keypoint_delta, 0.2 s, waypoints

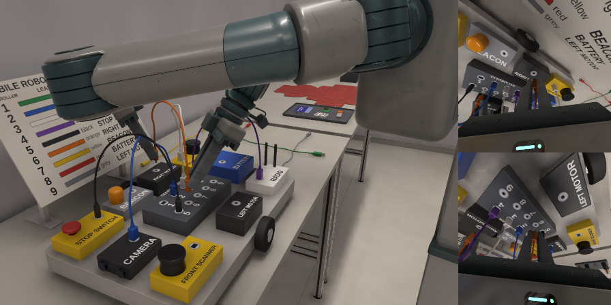R -84 389 753, -50 85 -17, 32 0 -95, 13. L -206 385 911, 40 91 13, -32 1 95, 13. Base. Camera 542, 0 39 92, 100 0 0

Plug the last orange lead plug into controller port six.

R501508500503500488495500512 L500508500504500488496500512 B500500500
